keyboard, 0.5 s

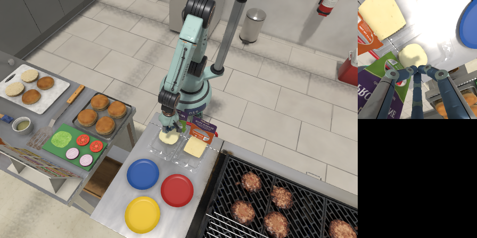R 2 1004 585, 0 100 0, -100 0 -5, 2, tips 0 -8 147, 8 5 147, -9 5 147. Base. Camera 1121, 5 84 54, 100 -5 0

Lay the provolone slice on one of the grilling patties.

> d6 r4 w12 z17 thumb 0 -17 0 index 13 7 1 middle -13 7 0
